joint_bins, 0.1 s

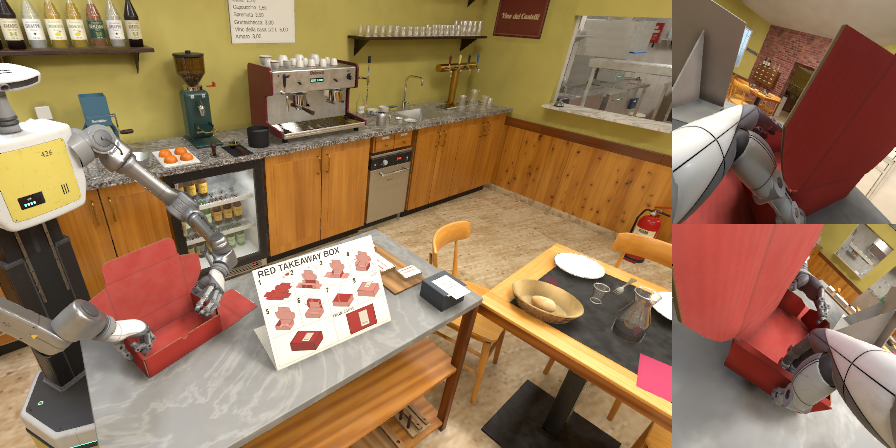R joints 82 49 -128 90 2 12 74, 603 -145 846, 0 -4 -100, 24 97 -4, 17, tips 16 34 134, 26 67 135, 8 67 135, -11 43 71. L joints 24 31 -28 83 116 -43 -17, 614 66 871, -24 -90 -37, -90 34 -26, 104, tips 8 17 129, 24 -115 134, 7 -120 131, -12 -119 128. Torso joints 794. Base. Camera 1434 -615 1723, -36 79 -49, 90 43 3

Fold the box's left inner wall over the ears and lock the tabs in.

128 128 128 128 128 128 128 39 128 128 128 128 128 128 128 128 128 128 128 128 129 128 128 127 128 128 128 255 128 128 128 128 128 128 128 128 128 128 128 128 128 128 128 128
